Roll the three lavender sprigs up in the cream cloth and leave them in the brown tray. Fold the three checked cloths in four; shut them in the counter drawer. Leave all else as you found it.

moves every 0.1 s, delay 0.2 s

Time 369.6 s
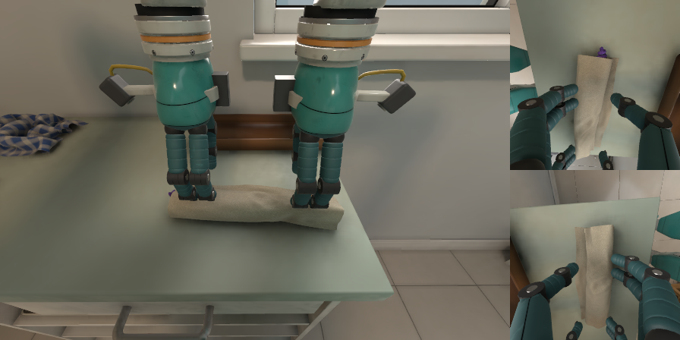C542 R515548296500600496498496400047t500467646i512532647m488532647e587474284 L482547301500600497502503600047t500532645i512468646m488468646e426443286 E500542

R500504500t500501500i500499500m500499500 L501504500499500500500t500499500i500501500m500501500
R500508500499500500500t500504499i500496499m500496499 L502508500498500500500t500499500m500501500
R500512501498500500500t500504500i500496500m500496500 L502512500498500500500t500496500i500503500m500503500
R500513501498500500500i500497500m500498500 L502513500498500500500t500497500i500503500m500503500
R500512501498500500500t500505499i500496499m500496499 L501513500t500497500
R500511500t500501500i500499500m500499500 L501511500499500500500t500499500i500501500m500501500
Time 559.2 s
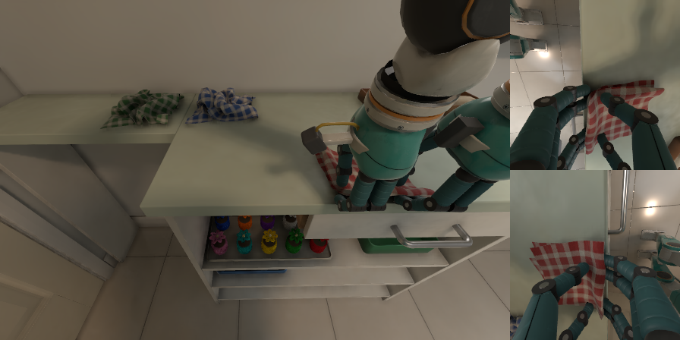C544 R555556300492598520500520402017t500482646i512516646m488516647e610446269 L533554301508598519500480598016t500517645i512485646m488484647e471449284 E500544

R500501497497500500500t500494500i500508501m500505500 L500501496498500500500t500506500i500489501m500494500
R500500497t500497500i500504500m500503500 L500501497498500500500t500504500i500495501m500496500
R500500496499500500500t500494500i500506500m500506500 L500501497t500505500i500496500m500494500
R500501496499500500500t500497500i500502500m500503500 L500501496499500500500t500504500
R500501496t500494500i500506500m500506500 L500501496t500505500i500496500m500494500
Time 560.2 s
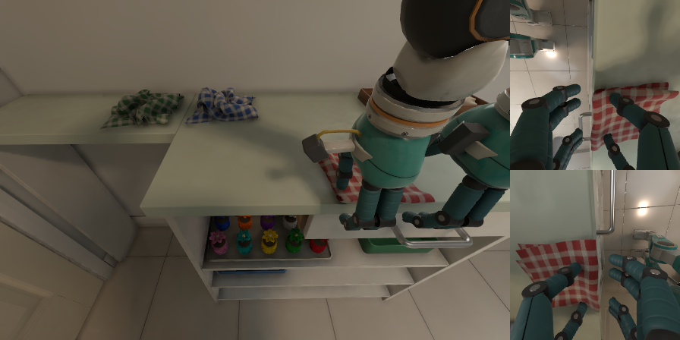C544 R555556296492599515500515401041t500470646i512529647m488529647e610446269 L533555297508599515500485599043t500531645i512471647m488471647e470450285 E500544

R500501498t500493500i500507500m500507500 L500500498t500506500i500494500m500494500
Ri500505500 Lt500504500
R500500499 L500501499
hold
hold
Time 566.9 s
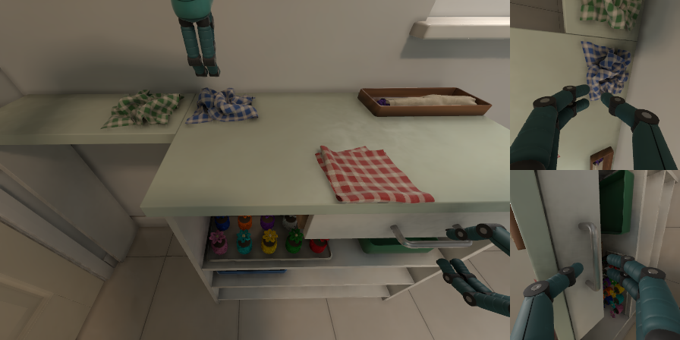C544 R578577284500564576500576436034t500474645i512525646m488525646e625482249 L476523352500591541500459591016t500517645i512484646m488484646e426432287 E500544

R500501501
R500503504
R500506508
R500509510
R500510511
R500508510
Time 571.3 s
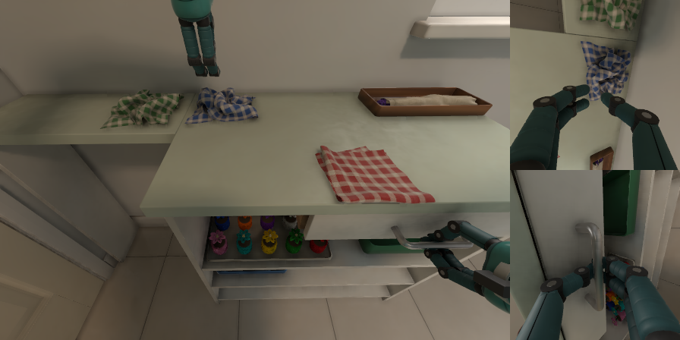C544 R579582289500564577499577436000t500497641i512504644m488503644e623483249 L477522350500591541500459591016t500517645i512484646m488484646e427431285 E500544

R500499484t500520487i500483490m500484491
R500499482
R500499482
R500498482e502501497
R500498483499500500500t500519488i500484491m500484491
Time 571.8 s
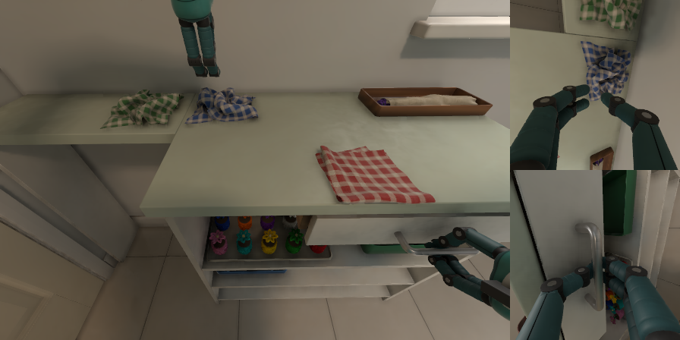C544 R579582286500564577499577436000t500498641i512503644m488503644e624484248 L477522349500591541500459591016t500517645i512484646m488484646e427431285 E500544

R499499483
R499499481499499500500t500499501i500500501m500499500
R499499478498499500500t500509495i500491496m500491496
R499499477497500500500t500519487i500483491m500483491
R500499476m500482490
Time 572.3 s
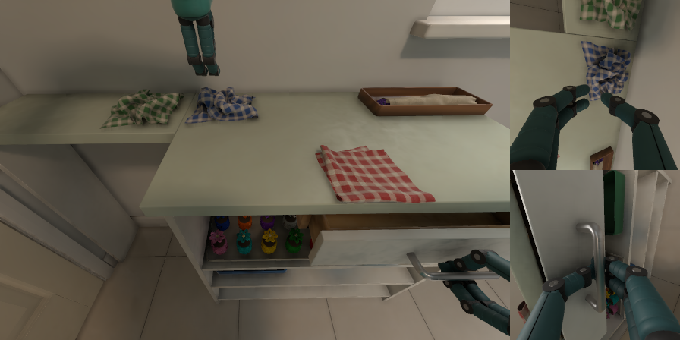C544 R579581277500565576500576435000t500499641i512503644m488503644e625485245 L477521349500591541500459591016t500517645i512484646m488484646e427431285 E500544

R500499476498500500500t500520487i500482490m500481490e507503483
R500499476498500500500i500482490e507503483
R500499477498500500500
R499499478497500500500
R499498479
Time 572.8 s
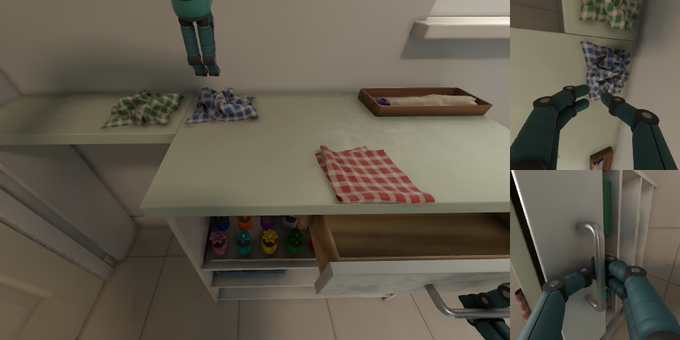C544 R579581265500568573500573432000t500501641i512503644m488502644e628487239 L477522350500591541500459591016t500517645i512484646m488484646e427431285 E500544

R499498481498500500500
R499499481498500500500
R499498484
R499498487499500500500
R499498493499500500500e503500494
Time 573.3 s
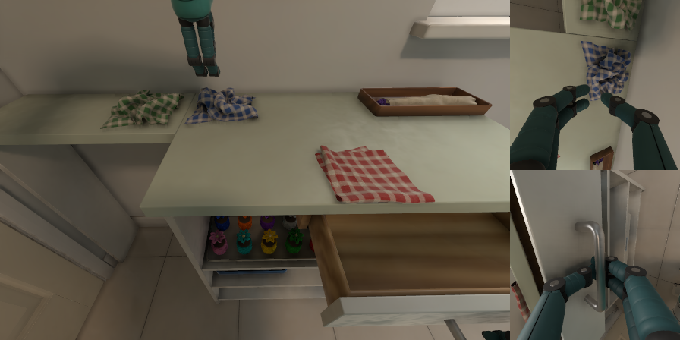C544 R578583257500571570500570429000t500501641i512503644m488502644e628489237 L476523352500591541500459591016t500517645i512484646m488484646e426432287 E500544

Ri500482490
hold
R499498499
hold
R500499499 B500501500
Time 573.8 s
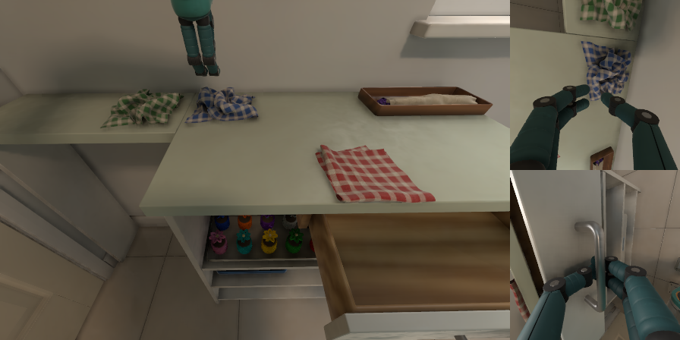C545 R580584250500572570500570428000t500501641i512503644m488502644e631491231 L478524348500591541500459591016t500517645i512484646m488484646e428433283 E500544

R503499499 B500503500
R505498499 B500506500
R507498499 B500508500
R509498499 B500510500
R511498499 B500511500
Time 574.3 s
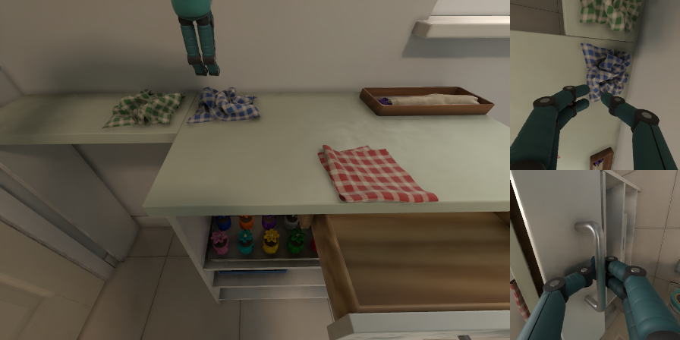C544 R578583251500572570499570428000t500501641i512503644m488502644e628490231 L475524349500591541500459591016t500517645i512484646m488484646e424433285 E500544

R513498499 B500513500
R514498499 B500514500
R514498499 B500515500
R515498499 B500515500
R515498499 B500515500
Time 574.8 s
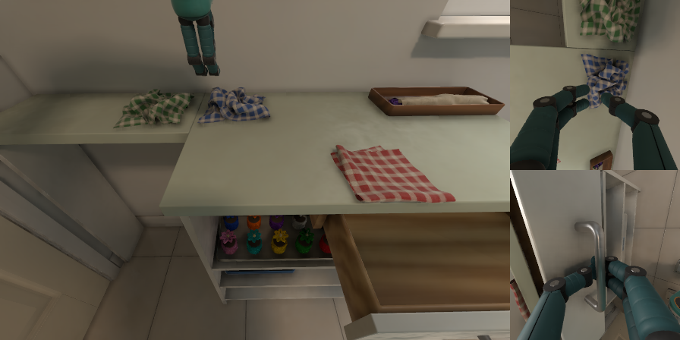C544 R590584251500572570500570428000t500501641i512503644m488502644e636485230 L480524350500591541500459591016t500517645i512484646m488484646e430433285 E500544

R515498499 B500515500
R514498499 B500515500
R514498499 B500514500
R512498499 B500513500
R510498499 B500511500
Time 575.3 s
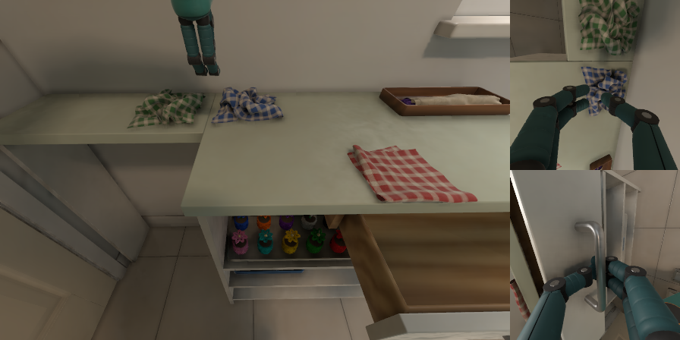C543 R597584251500572570500570428000t500501641i512503644m488502644e636480227 L479524349500591541500459591016t500517645i512484646m488484646e429433284 E500544

R508498499 B500509500
R507498499 B500507501
R505498499 B500505501
R502498499e500497502 B500503500
hold
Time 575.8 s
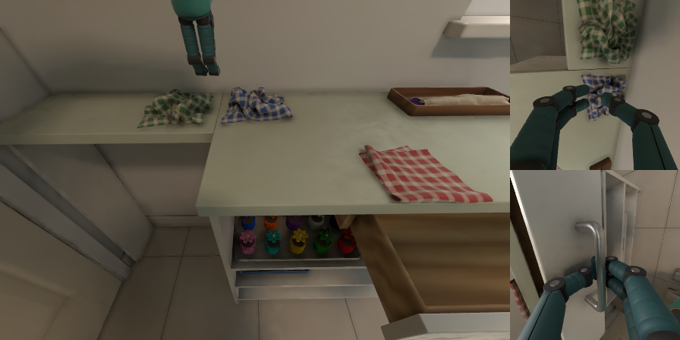C544 R604586250500572570500570428000t500501641i512503644m488502644e639479225 L480526348500591541500459591016t500517645i512484646m488484646e430435284 E500544

hold
R500500496499500500500
R500500492498500500500e502498493
R500499487496500500500e503495488
R500498483495500500500t500519487m500482490
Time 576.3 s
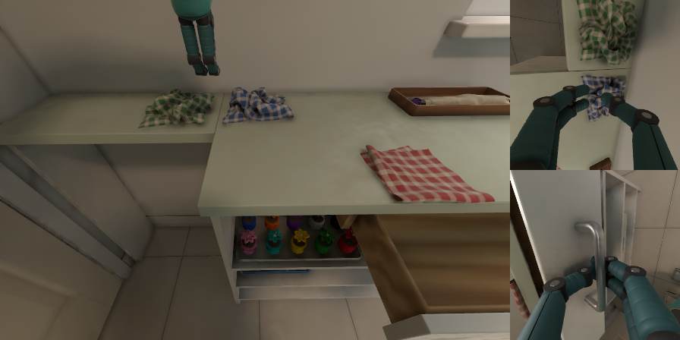C544 R605586250500572569500569428000t500501641i512502644m488502644e638479225 L481526349500591541500459591016t500517645i512484646m488484646e430435284 E500544

R500498481495500500500
R500498480495500500500i500482490
R500498480494500500500e503493488
R500498479494500500500e503493487
R500497480495500500500
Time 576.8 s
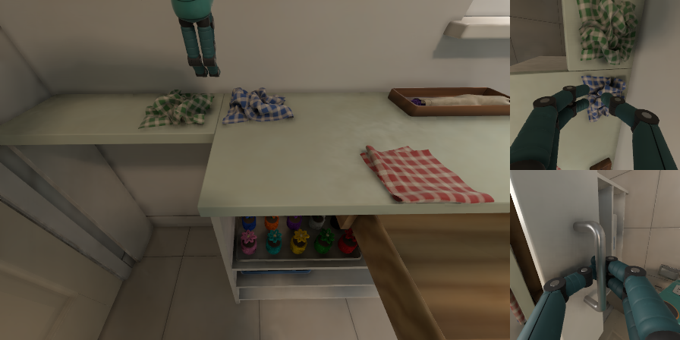C544 R606584243500577563500563423000t500501641i512503644m488502644e640474223 L481524350500591541500459591016t500517645i512484646m488484646e431433285 E500544

R499497483496500500500
R499497486496500500500
R499497489496500500500m500481489
R499497493
hold
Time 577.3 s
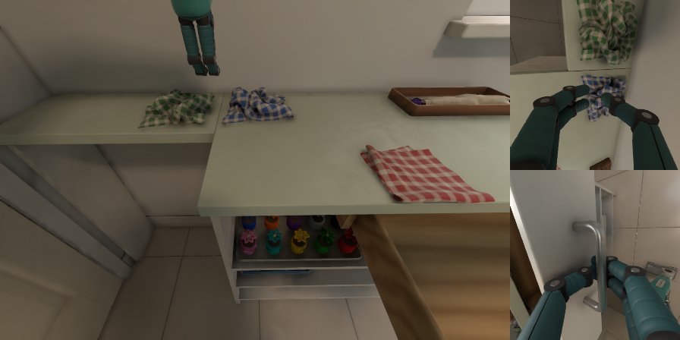C544 R605586233500582557499557418000t500501641i512503644m488502644e641475217 L481526349500591541500459591016t500517645i512484646m488484646e430435284 E500544

hold
hold
R499497496
R499497492
R499498489499500500500
R499498486498500500500
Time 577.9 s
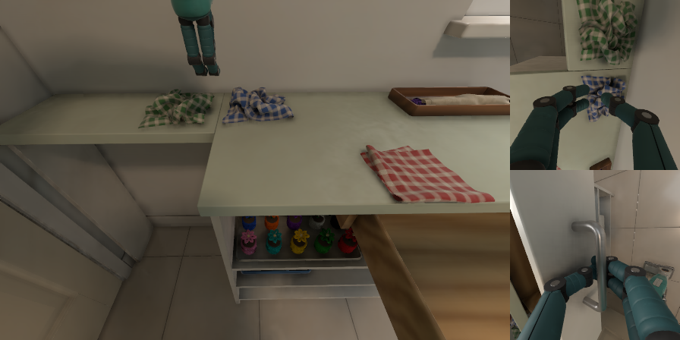C544 R605586231500583556499556417000t500501641i512503644m488502644e641474216 L481526349500591541500459591016t500517645i512484646m488484646e430435284 E500544

R499498485
R499499484498500500500
R499499485
R499499486498500500500
R499500487i500482490
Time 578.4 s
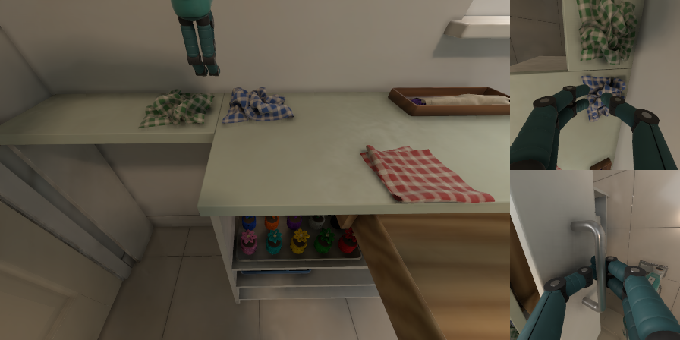C544 R605587225500584555500555416000t500501641i512502644m488502644e641475215 L481526348500591541500459591016t500517645i512484646m488484646e430435284 E500544

R499500486i500482490e501500493
Rt500521486e501499492
R500499488
R500499488m500483490
Rt500522485
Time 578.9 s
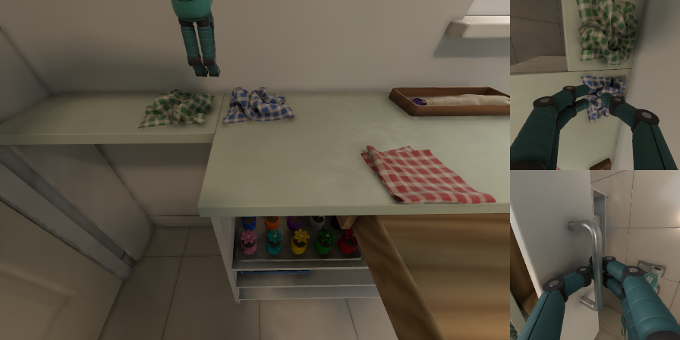C544 R605587223500584555500555416000t500499642i512500644m488500644e641476212 L481527348500591541500459591016t500517645i512484646m488484646e430436284 E500544

R500499489
R500499493498501500500t500521487i500484491m500484491
R500499497t500520487i500485491
R500499501m500485491
R500499504t500514492i500490494m500490494
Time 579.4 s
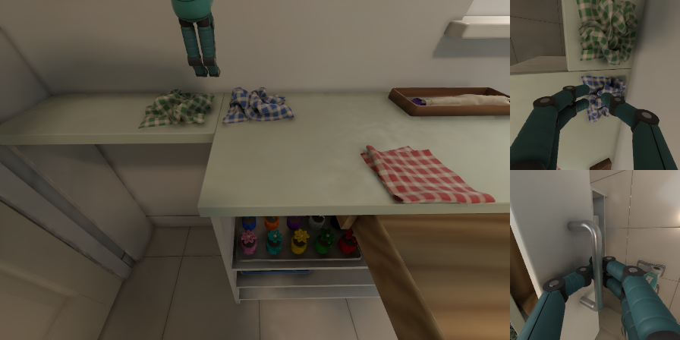C544 R606584225500584554500554416000t500499642i512500644m488500644e642473214 L481524349500591541500459591016t500517645i512484646m488484646e431433285 E500544

Rt500501500i500499500m500499500
Rt500489503i500508502m500508502
Rt500487503i500510501m500510501
Rt500487503i500509501m500509501
Rt500489503m500507501
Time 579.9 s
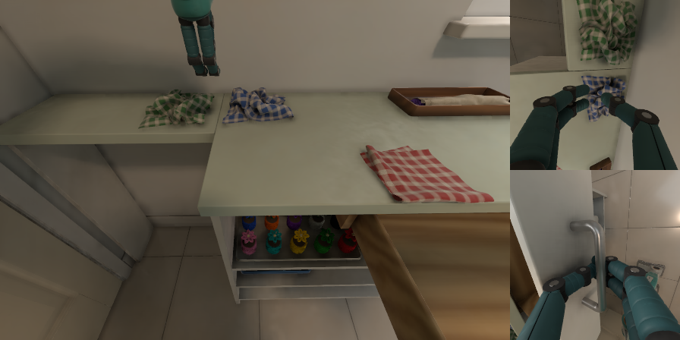C544 R606584226500585553500553415000t500497643i512504646m488504646e642472215 L481524350500591541500459591016t500517645i512484646m488484646e431433285 E500544

Rt500492502
Rt500493501
Rt500492500i500505500m500504500
R500499500t500492500m500504500
R500499499t500493500i500505500m500505500
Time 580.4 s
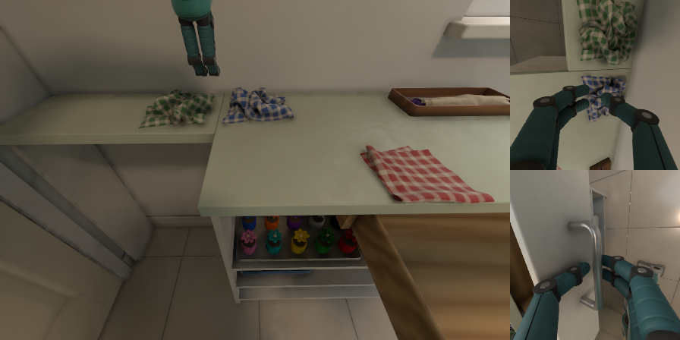C544 R606584226500585553500553415012t500483646i512512646m488513647e642472215 L481524350500591541500459591016t500517645i512484646m488484646e431433285 E500544

R500499499t500491500i500506500m500506500
R500499498m500505500
R500497497
R500494495499500500500
R500490494
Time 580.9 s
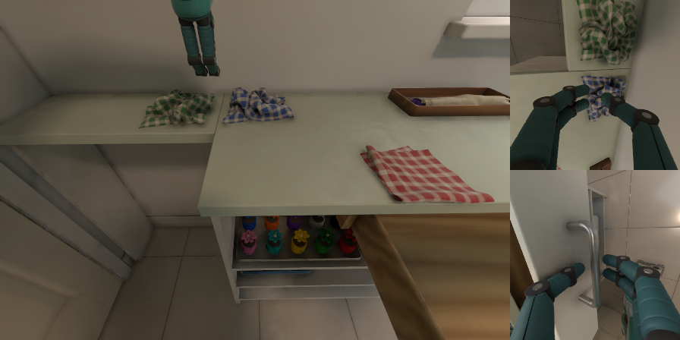C544 R606583225500585553500553415027t500476645i512520646m488520647e642471215 L481524350500591541500459591016t500517645i512484646m488484646e431433285 E500544

R501488493498500500500t500501500
R501487493498500500500t500505500
R501487495497500500500t500504500
R503488498496500500500t500502500
R506488501494500500500t500503499i500496499m500496499
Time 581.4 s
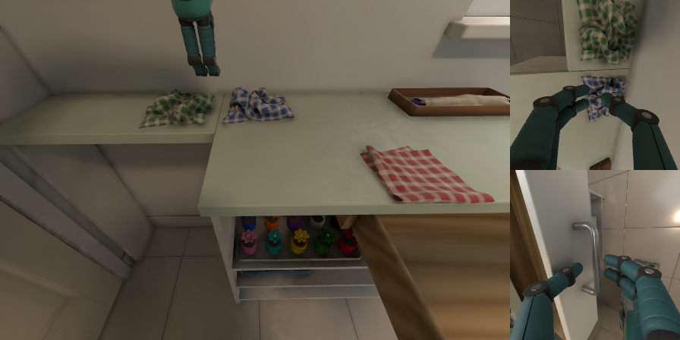C544 R606577222500586551500551414029t500475645i512521646m488521647e643465212 L481524350500591541500459591016t500517645i512484646m488484646e431433285 E500544

R509488501491500500500t500503500i500499500m500499500
R511487502489499500500t500504499i500498499m500497499
R512487502487500499500t500502500i500501500m500501500
R513487502486500499500t500502500i500498500m500498500
R512487503487500500500t500500501i500501501m500501501
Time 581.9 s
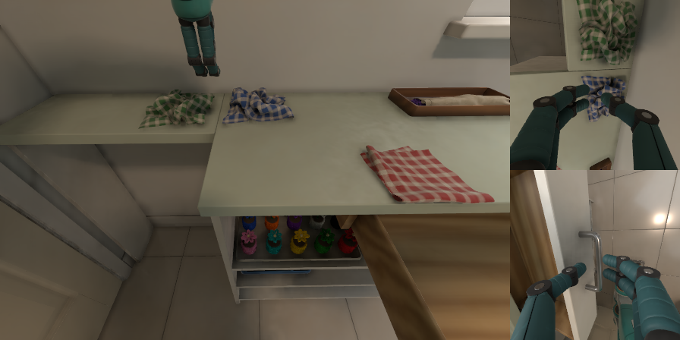C544 R610571222500593537500537407023t500479645i512519646m488519646e641450209 L481524350500591541500459591016t500517645i512484646m488484646e431433285 E500544

R510488503488500500500t500502500i500499500m500498500
R508488503489500500500t500500501i500501500m500501500
R506487503490500500500m500499500
R503487506491500500500i500500501m500501500
R501487510492501500500t500501500m500499500
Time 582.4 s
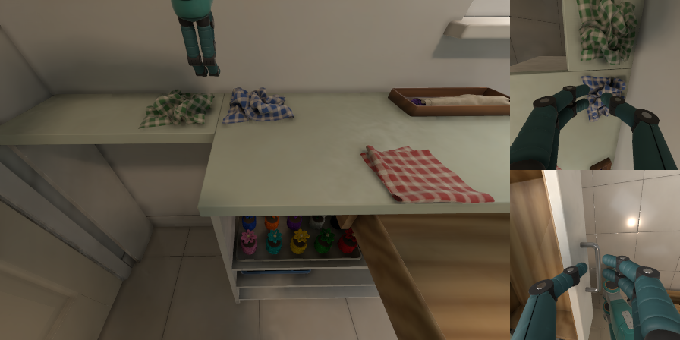C544 R616564223501599515500515401021t500480646i512519646m488518646e637436204 L481524350500591541500459591016t500517645i512484646m488484646e431433285 E500544

R500487517493501500500i500499500m500499500
R499487523493500500500
R499488528494500500500
R499487533494500500500i500499500
R498486535495500501500
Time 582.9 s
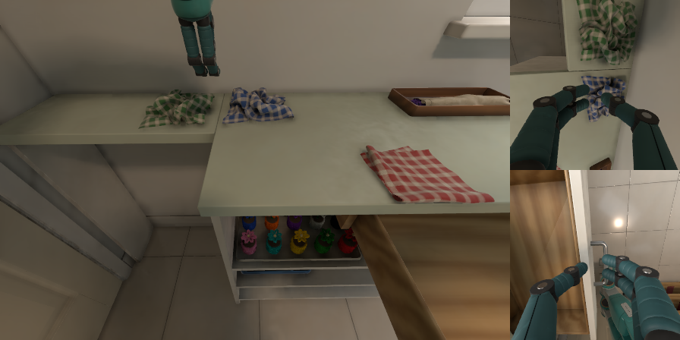C544 R616557232501600501500501400020t500481646i512518646m488518647e635430206 L481524350500591541500459591016t500517645i512484646m488484646e431433285 E500544

R498486535496501501500t500501500
R498486532497501500500
R497485530498500500500
R493483527
R487482525501500500500t500501500i500499500m500499500
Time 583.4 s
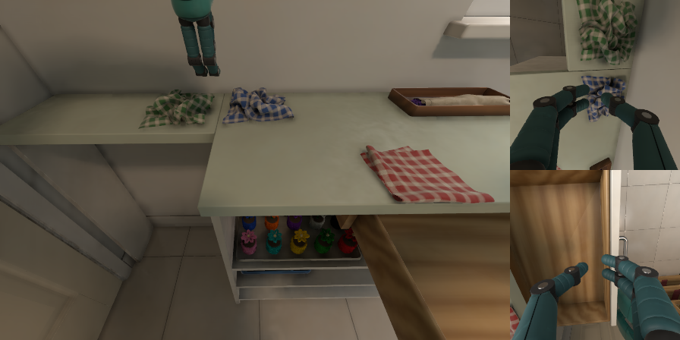C544 R615549250500600493500493400019t500481646i512517647m488517647e636434209 L481524350500591541500459591016t500517645i512484646m488484646e431433285 E500544

R479480524502500500500
R472479524502500500500
R468479523503500500500
R467480521503501500500m500499500
R470483517503501500500
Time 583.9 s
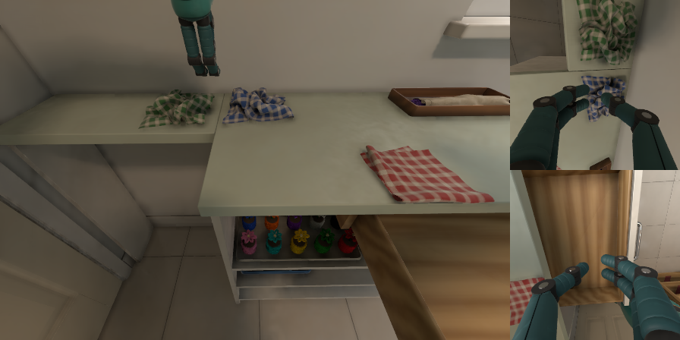C544 R605538264500600496500496400017t500482646i512517646m488517646e638438213 L481524350500591541500459591016t500517645i512484646m488484646e431433285 E500544

R476486512503500501500
R485492507
hold
hold
R501500500
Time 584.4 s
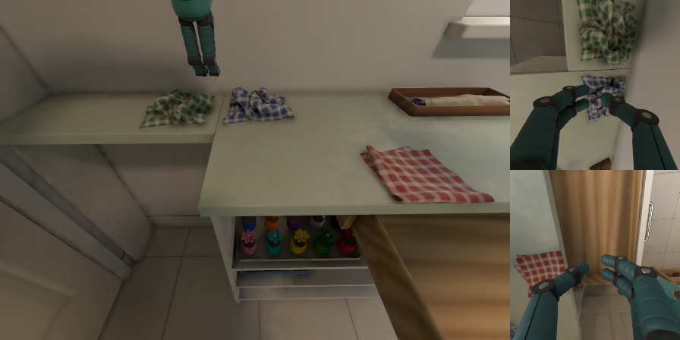C544 R592531271500600500500500400017t500482646i512517646m488516646e639445219 L481524350500591541500459591016t500517645i512484646m488484646e431433285 E500544

R500500500t500501500i500499500m500499500 Lt500499500i500501500m500500501
R494500506501500500500 L500501501t500497499i500502499m500501499
R487500513502500500500t500502500i500498500 L501503501t500499500i500501500m500501500
R482500519503500500500t500504499m500498500 L502504501t500497499i500502499m500503499
R478501523504500500500t500502500m500499500e497522528 L503504502t500500501i500500501m500500501
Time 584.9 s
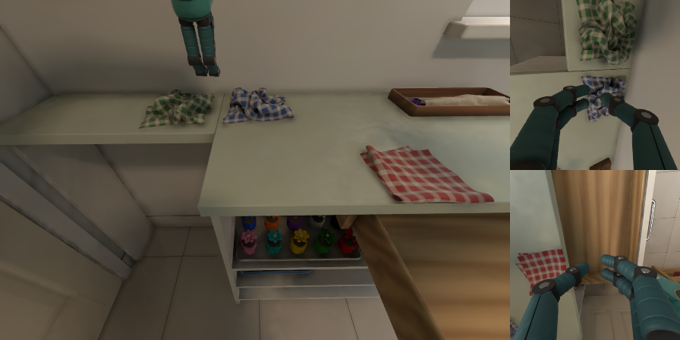C544 R591531273500600501500501400015t500483646i512516646m488515646e639446220 L481524350500591541500459591014t500516645i512485646m488485646e431433285 E500544

R475501526504500500500t500503499i500498500m500498500 L503505503501500500500t500497499i500502499m500502499
R472501529504500500500t500501500 L503506503t500500501i500500501m500500501
R469500532505500500500t500503499m500498499 L503505503t500497499i500502499m500502499
R467501533506500500500t500501500i500499500m500499500 L503508502t500500501i500500501m500500501
R466502535506500500500t500502499i500498499m500498499 L503509503501500500500t500497499i500503499m500502499
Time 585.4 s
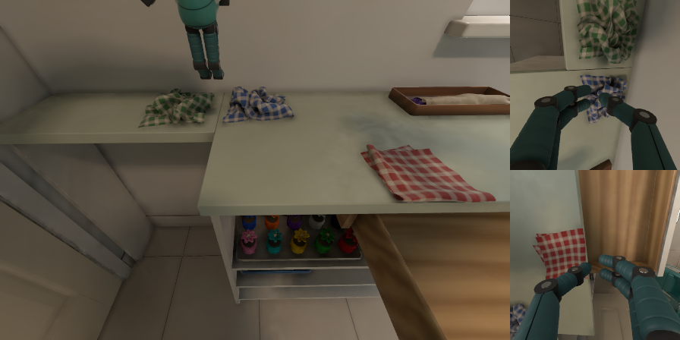C544 R577534285500600508500508400010t500487645i512514646m488513646e637461234 L482529350500591542500458591011t500514645i512486646m488486646e432437285 E500544

R465502537506500500500t500500501i500499500m500500501 L503508504t500500501i500500501m500500501
R464502537506500500500t500502499i500498499m500499499 L503509503t500496499i500503499m500503499
R464502537506500500500t500500501i500500501m500500501 L504509503t500500501i500500501m500500501
R465502537506500500500t500503499i500498499m500498499 L504509503501500500500t500498499i500502499m500502499
R466502537506500500500t500500501i500500501m500500501 L503509504t500493497i500506498m500506498
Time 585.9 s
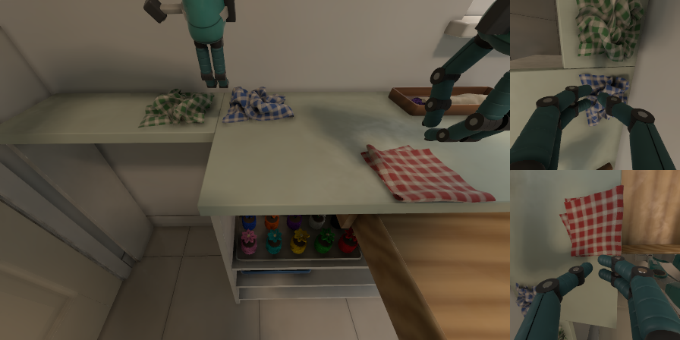C544 R558535305500598518500518402006t500488645i512512646m488512646e625475256 L484534351500591542500458591007t500512645i512488646m488488646e434441287 E500544

R467502536506500500500t500502499i500498499m500498499 L502509503t500499500i500501500m500501500
R468502534506500500500t500508497i500494498m500494498 L503509503t500495498i500504499m500504499
R471502532506500501500t500504500i500496500m500496500 L502509504501500500500t500500502i500502501m500502501
R474503530505500501500i500497501 L502509503t500498502i500503501
R477503527504500500500t500500502i500498501m500498501 L502508502t500499502m500502501
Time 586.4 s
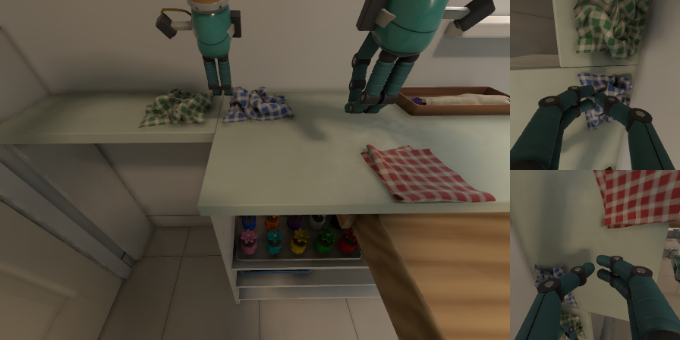C544 R539536325501596528500528404000t500493644i512509645m488509645e607481272 L486539353500590543500457590000t500507644i512491645m488491645e437445288 E500544

R480503524504500500500t500501501i500497501m500497501 L501508502t500498501i500503501m500503501
R483504522504500500500t500503499i500497499m500498499 L500508503t500496498i500503499m500503499
R484505520503500500500t500511495i500492497m500492497 L500508503t500487494i500510496m500510496
R485507520503500500500t500519489i500485492m500485492 L501508503t500479488i500517492m500516492
R486509520503500500500t500522486i500482490m500483491 L501508502t500482490i500515493m500514493
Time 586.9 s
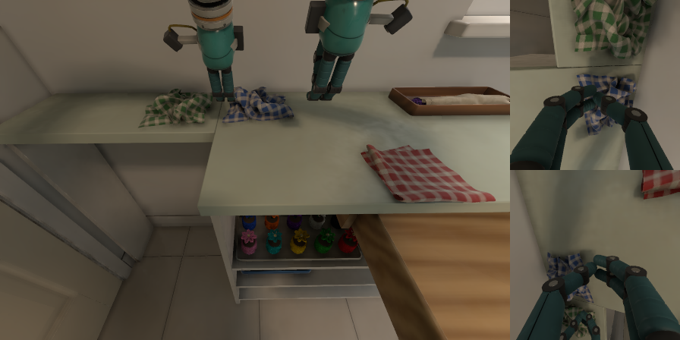C544 R528538339500594535500535406000t500495645i512505646m488506646e593484280 L486543355500590544500456590000t500505645i512495647m488495646e439449289 E500544

R487511520503500500500t500514492i500488494m500488495 L500508503t500490495i500508496m500507497
R487512519503500500500t500507497i500494498m500494498 L500507503t500498499i500502499m500502499
R487513518503500500500t500501500i500499500m500499500 L500508502t500502500i500499500m500499500
R488513517503500501500t500498501i500501501m500502501 L500508503m500499500
R489514516503500500500t500499500m500501500 L500508503
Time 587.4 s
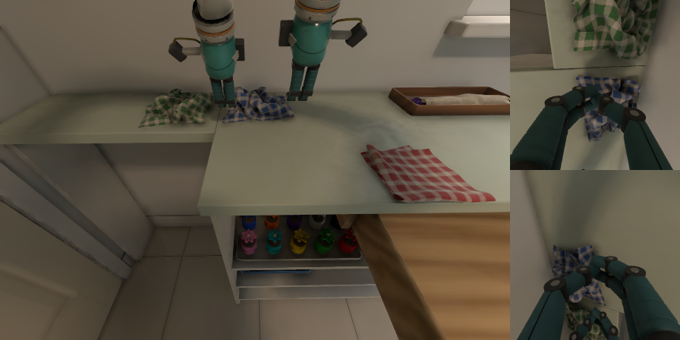C544 R520543350501592539500539408000t500498644i512503645m488503645e582486283 L486547356500590544500456590000t500503644i512496646m488496646e440453289 E500544

R491515514502500500500 L501508502t500499500
R492513512502500500500 L500507502m500501500
R493512510 L500507501i500501500
R495511507 L500507501
R497510505501500500500 L500507501
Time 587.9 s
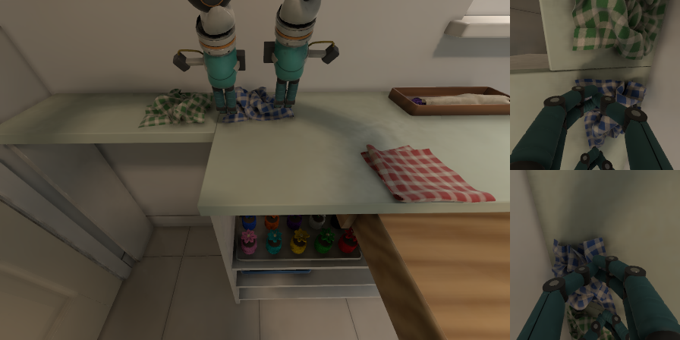C544 R515551358501590543500543410000t500496644i512505646m488505646e572489284 L486552358500590544500456590000t500504645i512495646m488495646e441457290 E500544

R499509503t500503499i500498499m500498499 L500506500
R500508500t500512494i500490495m500490496 L500506500
R500508500t500520488i500483491m500484492 L500506500
R500508500t500522486i500482490m500482490 L500506500
R500506500m500483491 L500505500
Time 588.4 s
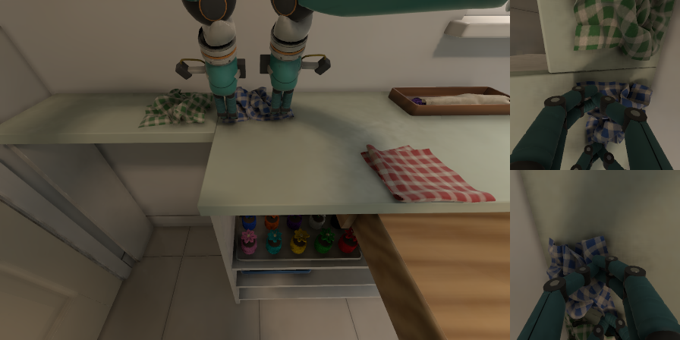C544 R514556360501590544500544410000t500498644i512503646m488504645e568491284 L486555358500590544500456590000t500504645i512495646m488495646e442460290 E500544

R500505500t500519488 L500505500t500496499i500504499m500503499
R500505500 L500505500t500486493i500511495m500510495
R500504500 L500504500t500478486i500518490m500517491
R500502500 Lt500477485i500519489m500518490
hold
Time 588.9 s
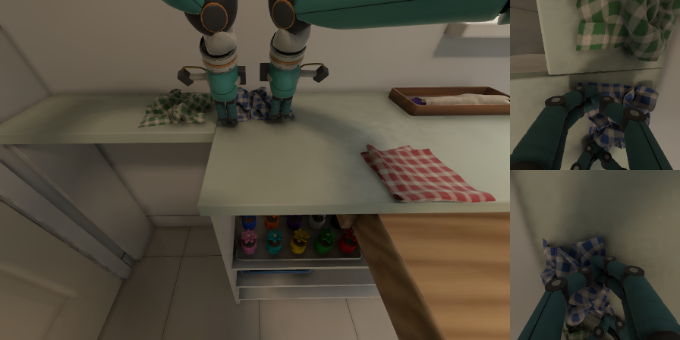C544 R514559360501590544500544410000t500501642i512501645m488502645e568493284 L486558358500590544500456590000t500502644i512497646m488496646e443462290 E500544

Lt500480487
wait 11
R500501500 L500501500
L500502500
R500502500
R500502499 L500502499i500517491
R500502497 L500502498
